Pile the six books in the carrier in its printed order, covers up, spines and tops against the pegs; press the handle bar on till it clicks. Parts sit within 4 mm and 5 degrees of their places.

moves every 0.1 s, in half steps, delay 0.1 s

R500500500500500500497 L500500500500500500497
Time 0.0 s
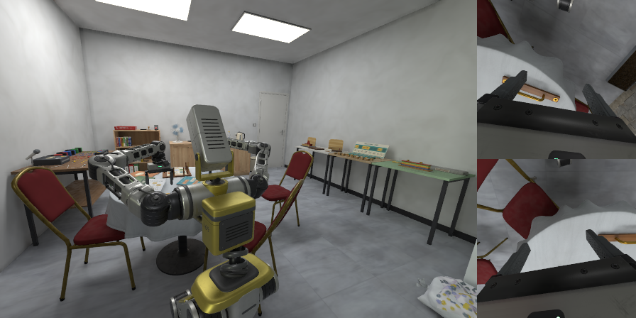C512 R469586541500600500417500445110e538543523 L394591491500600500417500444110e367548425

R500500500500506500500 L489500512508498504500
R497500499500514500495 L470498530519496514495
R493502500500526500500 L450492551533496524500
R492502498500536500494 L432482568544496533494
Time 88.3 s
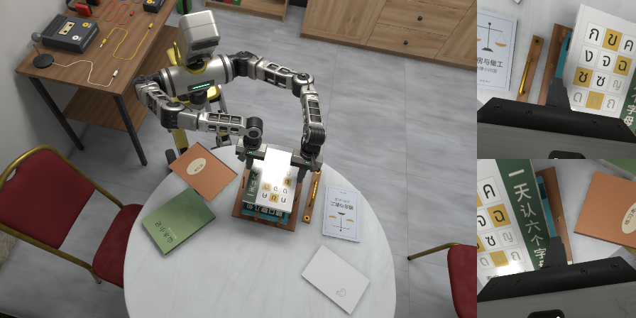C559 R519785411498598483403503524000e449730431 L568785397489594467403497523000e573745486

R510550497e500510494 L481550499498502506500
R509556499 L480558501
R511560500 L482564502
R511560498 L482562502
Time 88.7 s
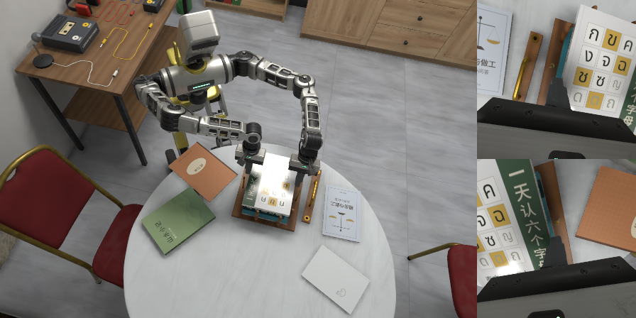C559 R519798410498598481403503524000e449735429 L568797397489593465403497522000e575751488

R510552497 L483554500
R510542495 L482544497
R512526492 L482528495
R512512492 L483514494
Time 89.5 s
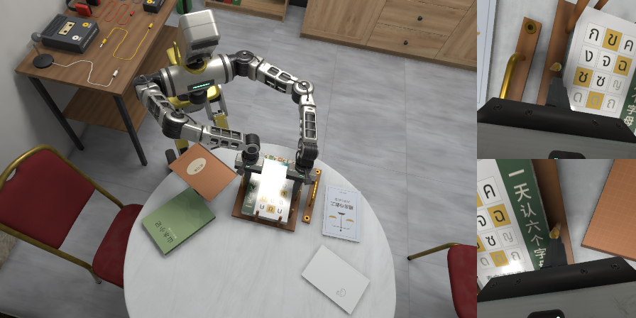C559 R519810409499598480403503524000e450740427 L568810395489593465403497522000e575756487

R503502499 L504500500
L510498497
R505500498 L510498497
R505500498 L505498498
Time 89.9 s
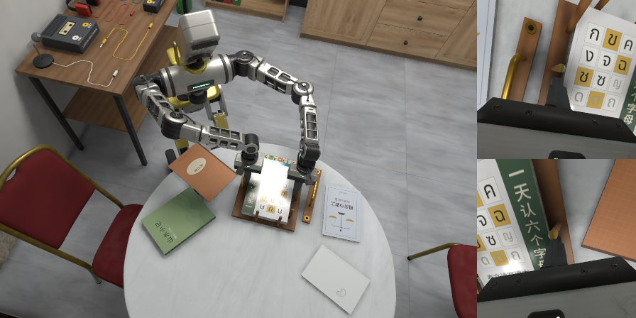C559 R519810409500598480403505523000e449740427 L569810395487593466403495523000e575756486

hold
hold
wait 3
R497498501
R491492501 L500496500
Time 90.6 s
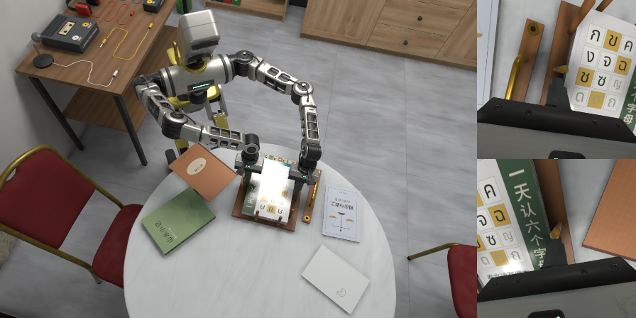C559 R520810409500598480403505523000e450740427 L570809395487593466403495523000e574756486

R491472501 L500476500
R496450500 L499450502
R496420500499498502500 L497420503500498500500
R489402500499494502500 L486402508500496500500
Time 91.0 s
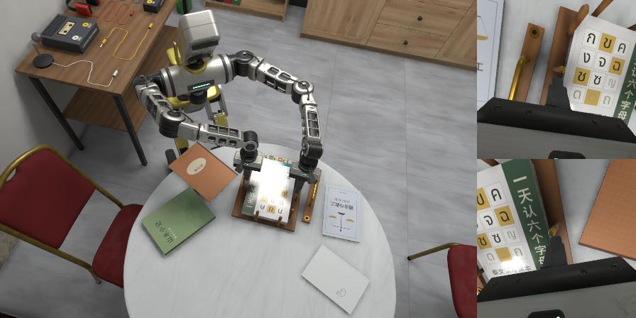C559 R519804409501598480403505523000e448737427 L570804395487593466403495523000e574754486

R465410497500484500500 L456410526502484501500
R439432496502474501500 L426432547504472501500e513450533
R425454495502466501500 L410454558504466501500e512456535
R420472497502462501500 L401472563504464501500e506462528
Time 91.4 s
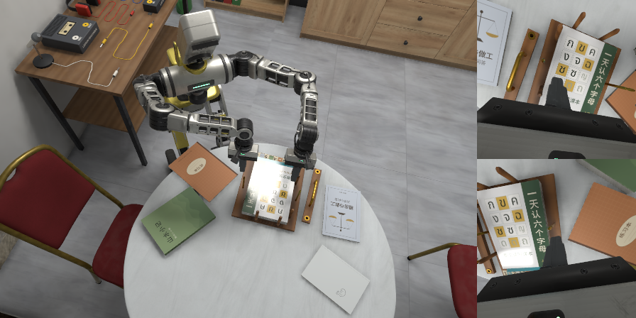C559 R511786409503598480401505512000e438727426 L561785400491593465401494512000e576744490

R416486496502462501500 L398488566506462502500
R415494493502462501500 L397496568506460502500
R417502494502462501500 L397504568506462502500
R418510496500462500500 L395510567506462502500
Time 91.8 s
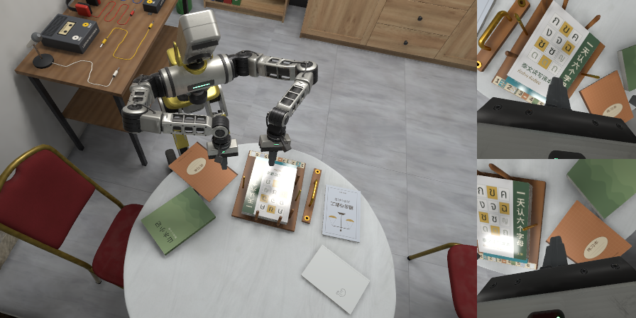C559 R493781408508598482402505482000e416725422 L539781415500594466402494483000e576736494

R418516496502462501500 L396516565506462502500
R416520496501462503500 L396520565506462502500
R416528496501464503500e413526510 L398528566506462502500e448466457
R418536496502464501500e415530515 L400536565503462503500
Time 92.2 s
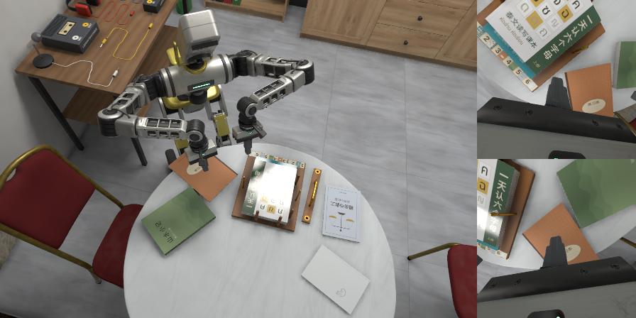C559 R474784406513598486411505455000e395730421 L516784429508595471411494456000e569730488

R422546496502464501500 L404548562503464503500
R429558496502466501500 L410558558506466502500
R439572496499472502500 L426570549506470502500
R454578497499480502500 L443576536504478501500
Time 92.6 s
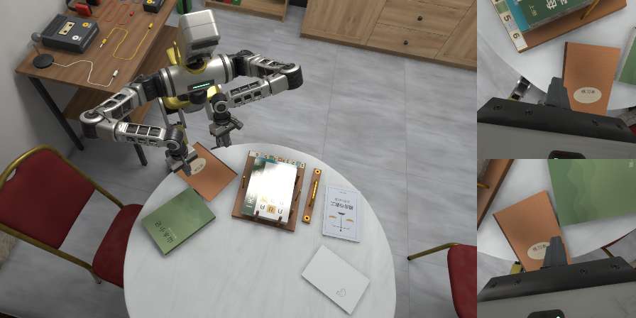C559 R457794406516598491426505433000e378739424 L494794442514596476426494433000e554726476

R475564499502488501500 L468566522501488503500
R487546499 L486548510499494502500
R497524501 L497524503
R500508500
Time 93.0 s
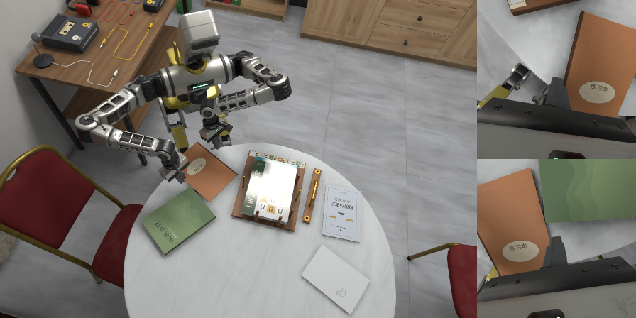C559 R450808405516598493434505425000e372746426 L486808448516596479434495425000e545730468

L500500500
hold
hold
R503514503498500499500 L498514495
R505528504 L497530490
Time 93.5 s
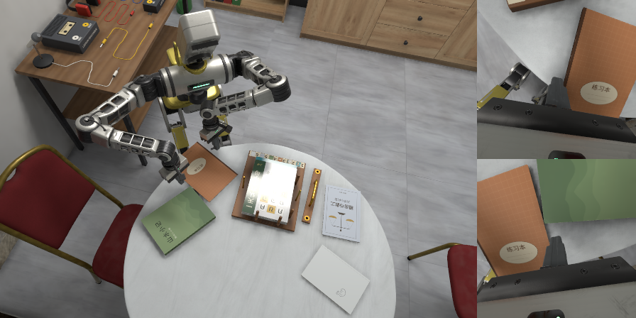C559 R450810405516598493434505425000e372747426 L486809448516596479434494425000e544731467

R505534504 L497536490
R503530503 L498530495500502500500
R504518506e508496497 L496518494
R509506510e508492497 L492506493
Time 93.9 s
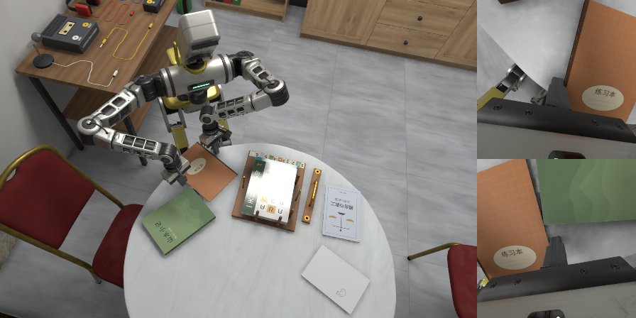C559 R451816406516598492434505425000e373749425 L485816446516596479434495425000e543735465

R510500512 L491500490
R508500512 L491500490
hold
hold
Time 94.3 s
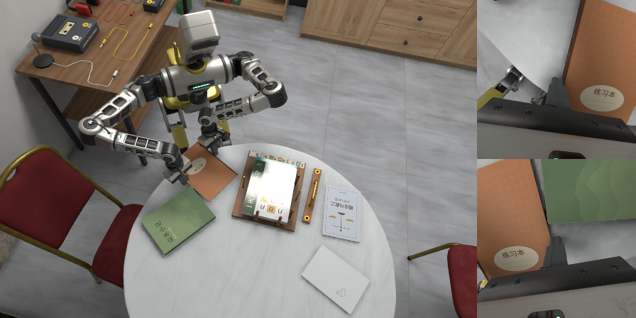C559 R452817408516598491433504426000e374748424 L484817445517597480433496426000e541736464

hold
hold
hold
R506484507 L495484492
R506464507 L495464492e498474510
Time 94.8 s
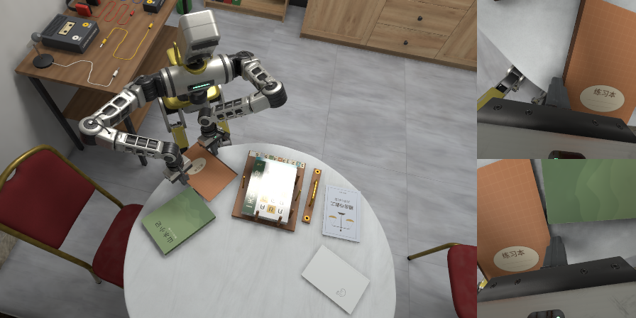C559 R452817408515598491433503426000e374748424 L484816445517597480433496426000e541736464

R505438508 L494436493e504462517
R505420508 L494418493
R510408506503500497500 L502406490497502503500
R517406506503504497500 L513402483497506503500
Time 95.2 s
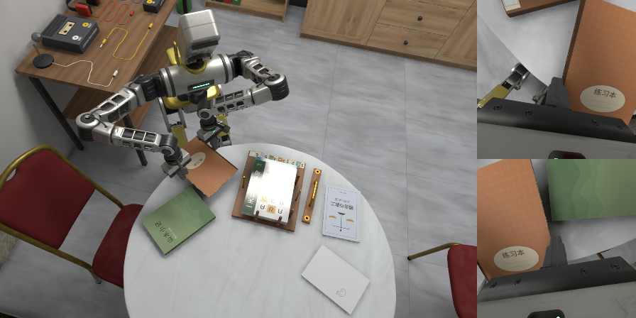C559 R453803408515598491433503426000e373743425 L484803445517597480433497426000e542729467

R529414507503512497500 L535412477497514503500
R545428506503518497500 L555426468497520503500
R556442504501524498500 L571442459497524503500
R560454506501528498500e557458490 L577454455497528503500
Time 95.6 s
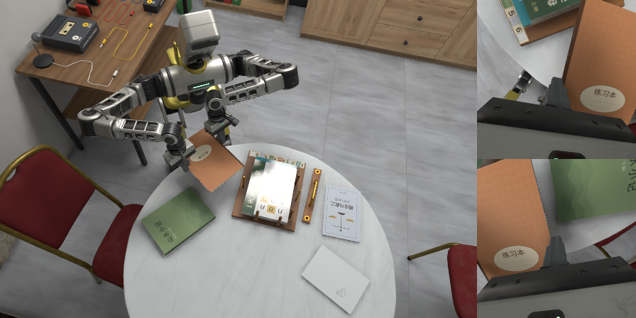C559 R459786407514598489425503434000e378736425 L494785441515597479425497434000e552724476

R566464508501528496500e561462491 L580464453497530503500
R570472507502528494500e563470492 L581470452497532503500
R573478506502530494500e569472494 L581476450497532503500
R574482507502530494500 L581480450497532503500
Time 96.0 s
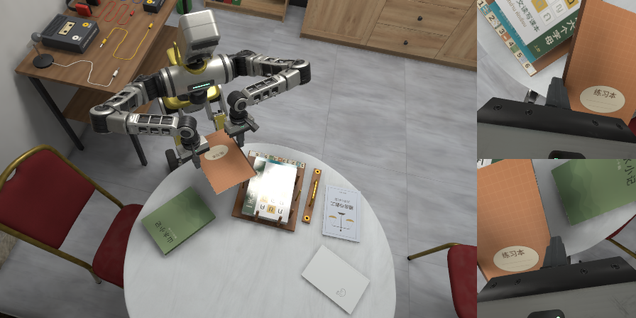C559 R471779407511598486412503453000e391728423 L514779432510597477412497452000e566728486

R578484508501530496500 L579486449497534503500
R581488507500530496500 L578488446497534503500
R583492506500530494500 L577492444496534505500
R585494507500532494500 L575496445496534505500
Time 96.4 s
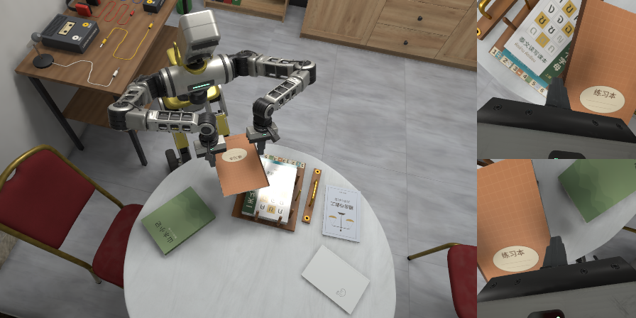C559 R486777408507598483403503475000e408723423 L533776421504597475403497474000e573734492

R587498508500532494500 L575500445499536504500
R590502506500532494500 L573502444499536504500
R592508505500532496500 L571506444497536503500
R593512503500530496500 L569512443497534503500
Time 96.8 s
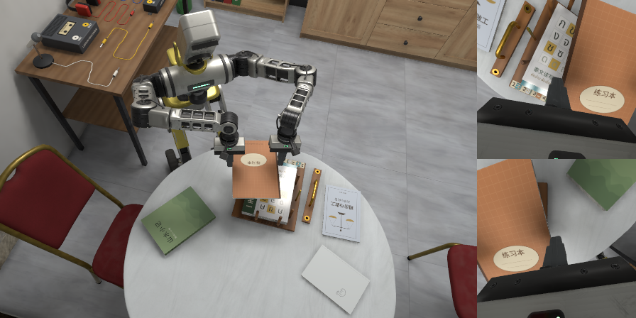C559 R503777408503598482400503501000e426722425 L552777409496597475400496499000e575739491

R587518503500528496500 L560520448499532504500
R576524503500526494500 L548524454499528504500
R557526502498516493500 L529526468499520502500
R536524501498508495500 L511524483499512502500
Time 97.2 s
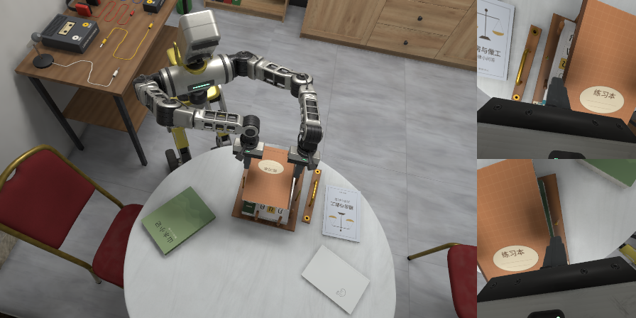C559 R518782409499598482402503521000e446727430 L567782399491597476402496520000e571743484

R520514499 L497514492
R511504500500500496500 L490504498499504504500
hold
L487496499
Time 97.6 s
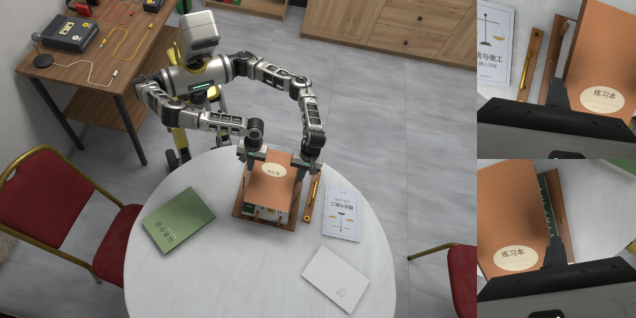C559 R520785409499598482403504524000e450730432 L568785398491597476403496523000e570745482

hold
hold
R508512497495498496500 L487510501497500503500
R508530495493496495500 L489526502493498502500
R510546497494496493500 L489542502e516514519
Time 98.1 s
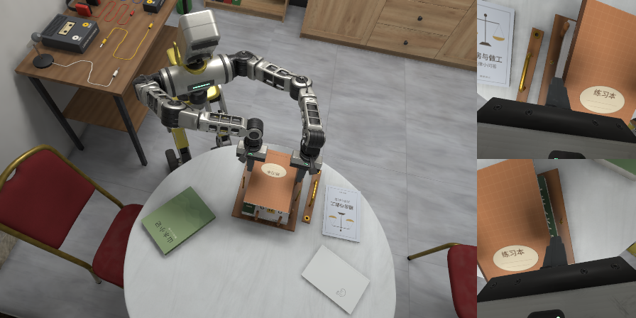C559 R520787409499598480403504523000e450730431 L568787398491596474403497523000e571746483

R509554499 L487552499
R509556499 L487556499
R509554499 L487558499
R507546498499498497500 L487548499
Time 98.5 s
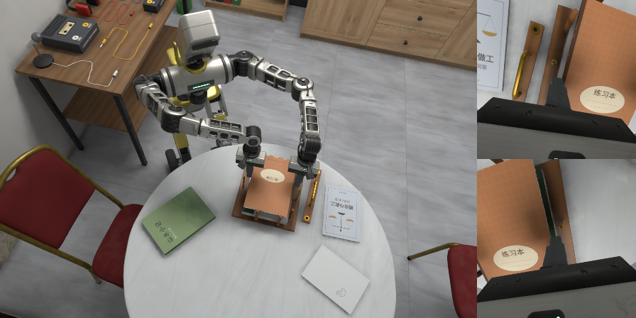C559 R521800409501598478403505522000e449734429 L569799398492596473402498522000e573750485

R508534497 L488536498
R508520495 L487520495
R509510493 L488512493
R509506493 L488506493
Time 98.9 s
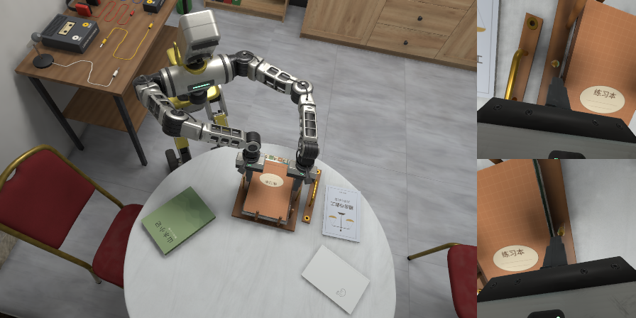C559 R521807408500598478403505522000e450738428 L569806397492596473403498522000e573754485

R510504497 L488504498
R506502500 L492502499
R504502501 L498500499
R504498501 L503498497
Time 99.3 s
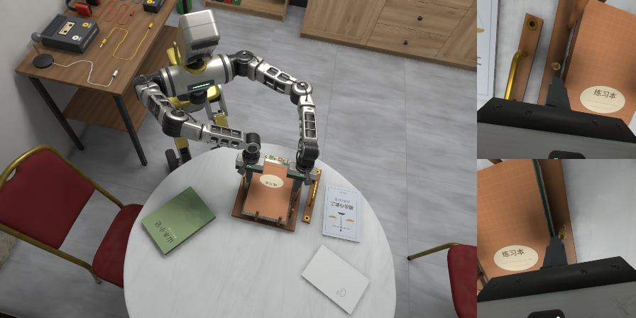C559 R521807407501598478403506522000e450739428 L569807397491596473403498522000e573755484

R504496501 L508496495
R504496500 L510496497499500502500
R504496500
hold
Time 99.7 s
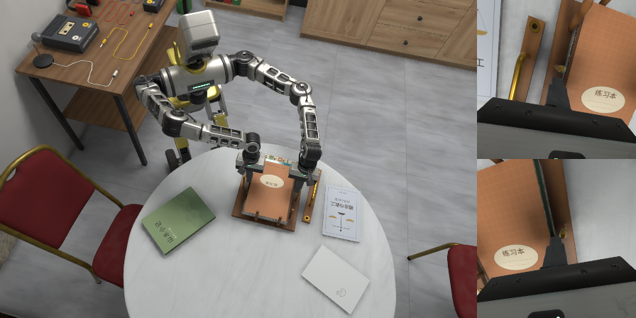C559 R521807407501598478403506522000e450739428 L570806396490596473403496523000e572755483

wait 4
R497496501
R492492503 L502496501
R492472503 L500476500
R496450500 L500450500
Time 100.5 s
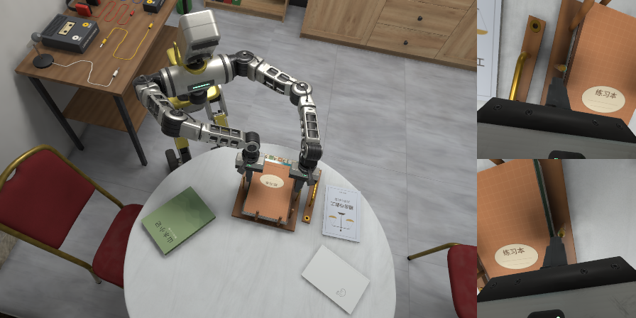C559 R520806408502597478403507521000e449738428 L571806396490596473403496523000e572755483

R498418499 L498418499
R491400495500498500500 L492400499500498500500
R459412474494490498500 L461410496498488499500
R425438450486482497500e413452482 L427438494498480499500
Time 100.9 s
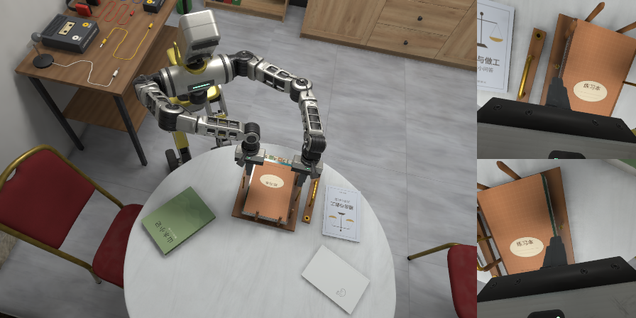C559 R519789407502597478402507521000e447730429 L570790396490596473403496522000e571748483

R405462436484476498500e391462478 L409464493500474500500
R398478431484474498500 L405482492500472500500
R396490430482474495500 L403492491497472501500
R396496430482474497500 L400496492497472501500
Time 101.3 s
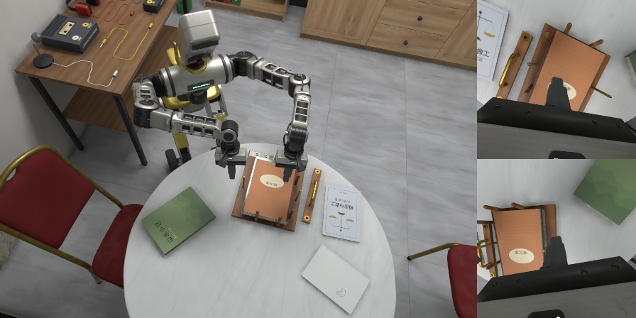C559 R500780394509594468401511503000e424723424 L552780395496595471400497504000e567741480

R395500432482474497500 L402500493497472501500e463478473
R396504430482474497500 L402506493498472499500
R396508430482474497500 L402508493498470499500
R397510433482474495500e395532518 L402512493499470502500
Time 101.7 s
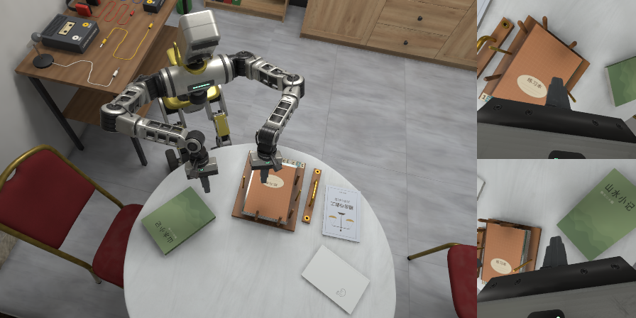C559 R477779379520588458403513481000e397726423 L530780393502595468402497483000e560737475

R397514433484476496500e402540522 L402516493499472502500
R399516434482476497500e412548524 L402520493497472501500
R399524434482474497500e421552528 L404526493498472499500
R401528434482474497500e431552529 L406530494498472499500
